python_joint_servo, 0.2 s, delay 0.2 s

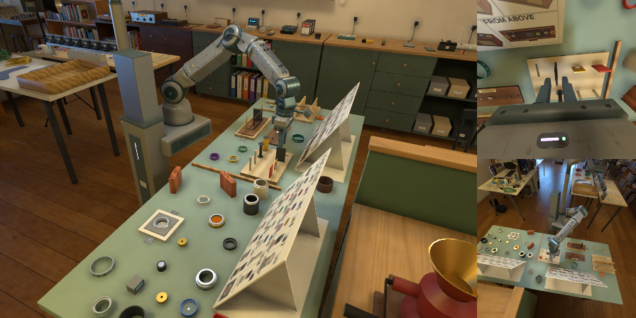R joints 62 47 -47 81 36 67 -35, 59 -592 103, 0 -1 -100, -98 -20 0, 22. Torso joints 489. Base. Camera -871 -1046 680, 68 49 -54, 59 -81 2
arm.servo_j([1.085, 0.820, -0.823, 1.406, 0.621, 1.178, -0.616])
arm.gripper.move(0.022)
torso.move(0.489)
base.move(0.000, 0.000, 0.000)

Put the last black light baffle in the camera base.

arm.servo_j([1.080, 0.865, -0.820, 1.443, 0.669, 1.118, -0.650])
